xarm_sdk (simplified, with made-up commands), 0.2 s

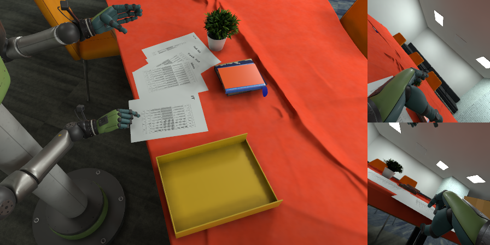R 421 137 761, 74 27 -61, 61 10 79, 29, tips 15 17 124, 15 79 125, 6 44 74, -10 40 66, -22 39 60. L 444 335 1078, 95 -32 2, -32 -94 -13, 96, tips 15 12 123, 21 -106 124, 4 -106 125, -13 -107 122, -28 -104 102. Camera 627 -459 1583, 0 58 -82, 100 0 0
right.set_servo_cartesian([420.6, 137.2, 761.4, 127.7, -5.3, 106.2])
right.set_gripper_position(257)
right.move_thumb(15.2, 17.1, 124.3)
right.move_index(15.4, 78.9, 125.3)
right.move_middle(5.9, 43.6, 74.0)
right.move_ring(-10.3, 40.1, 66.5)
right.move_little(-21.6, 39.1, 59.9)
left.set_servo_cartesian([444.4, 335.4, 1077.5, -83.2, -82.4, -115.4])
left.set_gripper_position(850)
left.move_thumb(15.0, 11.9, 123.1)
left.move_index(21.1, -105.6, 124.2)
left.move_middle(4.0, -106.2, 125.3)
left.move_ring(-12.6, -106.9, 121.5)
left.move_little(-28.1, -104.4, 102.2)

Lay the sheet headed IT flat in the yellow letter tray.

right.set_servo_cartesian([423.0, 137.7, 767.3, 126.0, -6.3, 106.3])
right.set_gripper_position(147)
right.move_thumb(15.2, 25.6, 124.3)
right.move_index(15.4, 67.5, 125.3)
right.move_middle(5.9, 43.5, 74.0)
right.move_ring(-10.4, 40.2, 67.1)
right.move_little(-21.3, 39.2, 59.9)
left.set_servo_cartesian([444.4, 335.4, 1077.5, -83.3, -82.4, -115.3])
